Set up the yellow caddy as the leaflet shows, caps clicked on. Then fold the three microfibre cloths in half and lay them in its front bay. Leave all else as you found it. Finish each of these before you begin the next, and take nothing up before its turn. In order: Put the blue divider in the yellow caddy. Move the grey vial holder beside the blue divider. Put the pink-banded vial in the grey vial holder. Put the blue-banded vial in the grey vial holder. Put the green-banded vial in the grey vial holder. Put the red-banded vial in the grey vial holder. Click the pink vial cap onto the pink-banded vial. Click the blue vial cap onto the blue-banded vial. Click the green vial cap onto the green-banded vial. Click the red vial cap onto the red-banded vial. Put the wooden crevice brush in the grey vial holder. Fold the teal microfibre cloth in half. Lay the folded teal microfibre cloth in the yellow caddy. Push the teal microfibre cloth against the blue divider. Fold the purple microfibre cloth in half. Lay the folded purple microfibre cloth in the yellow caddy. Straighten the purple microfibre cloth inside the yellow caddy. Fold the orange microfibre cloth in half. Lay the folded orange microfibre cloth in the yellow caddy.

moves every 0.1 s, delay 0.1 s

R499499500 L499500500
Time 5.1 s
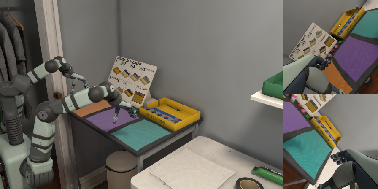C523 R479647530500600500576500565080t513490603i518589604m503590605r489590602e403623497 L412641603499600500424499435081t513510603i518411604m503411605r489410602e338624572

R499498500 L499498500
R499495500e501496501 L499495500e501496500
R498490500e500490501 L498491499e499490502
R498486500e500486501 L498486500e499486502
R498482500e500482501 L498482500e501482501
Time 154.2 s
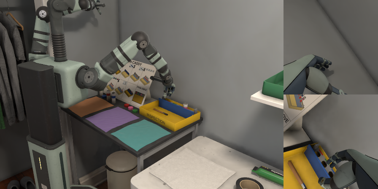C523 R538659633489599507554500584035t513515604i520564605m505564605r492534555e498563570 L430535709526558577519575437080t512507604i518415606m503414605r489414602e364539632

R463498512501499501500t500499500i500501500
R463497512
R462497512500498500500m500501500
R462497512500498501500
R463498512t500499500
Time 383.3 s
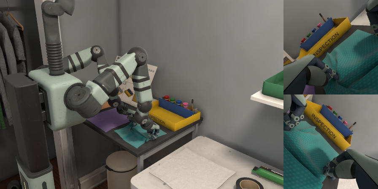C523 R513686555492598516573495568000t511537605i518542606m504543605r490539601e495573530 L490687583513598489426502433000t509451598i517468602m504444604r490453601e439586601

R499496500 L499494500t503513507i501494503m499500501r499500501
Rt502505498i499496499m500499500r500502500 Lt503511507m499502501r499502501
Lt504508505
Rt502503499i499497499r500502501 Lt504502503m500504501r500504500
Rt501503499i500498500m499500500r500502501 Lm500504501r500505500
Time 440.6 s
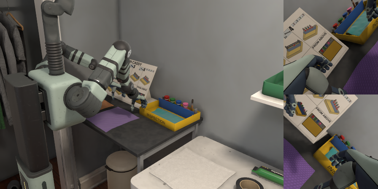C523 R494670610493599512574497568064t512497605i516582605m503566602r489569601e477569543 L463671650510599490416504446065t512500604i518422605m503422605r489421602e376588642

Rt500495499i498504499m501486474r502483464
Rr501496479
Rm500499494
Rm500499496r500500497
hold
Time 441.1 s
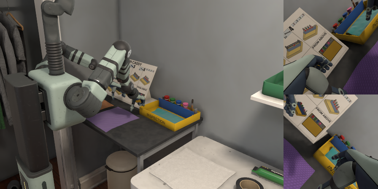C523 R494670610493599512574497567060t513490603i513589604m505537565r492534557e477569543 L463671650510599490416504446065t512500604i518422605m503422605r489421602e376588642

R501499499500499500500
R502499499500497499500
R505499500499494498500
R507499501499492498500
R509499501498490498500
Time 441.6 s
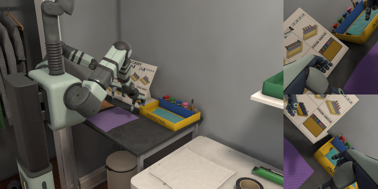C523 R495670610494599511570496571060t513490603i513589604m505536562r492534556e478569543 L463671650511599490416504446065t512500604i518422605m503422605r489421602e376588642

R510500501498489497500
R511499502498487497500
R512498502498487497500
R511499502498487497500
R511499502498487496500
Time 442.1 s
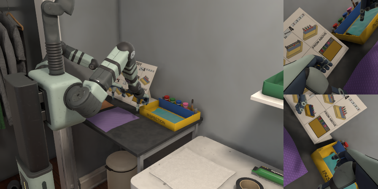C523 R501669612498600507553496585060t513490603i513589604m505536562r492534556e482570541 L463671650510599490416503446065t512500604i518422605m503422605r489421602e376588642

R511499502498487496500
R511499502498488497500
R512499502498488497500
R511499502498487497500
R511499502498487497500
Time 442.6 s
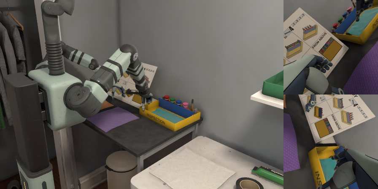C523 R507669614504600503531496595060t513490603i513589604m505536562r492534556e485572540 L463671650510599490416504446065t512500604i518422605m503422605r489421602e376588642

R511499502498487497500
R511499502498487496500
R511499502498488496500
R511499502498488497500
R511499502497487497500
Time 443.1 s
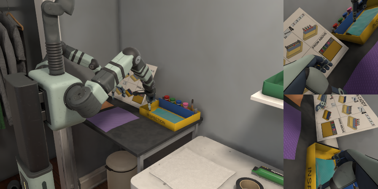C523 R514669616510599500506499600060t513490603i513589604m505536562r492534556e488576540 L463671650510599490416504446065t512500604i518422605m503422605r489421602e376588642

R511499502498487497500
R511499502498487497500
R511500502498487496500
R510501503498488496500
R509502504499487497500
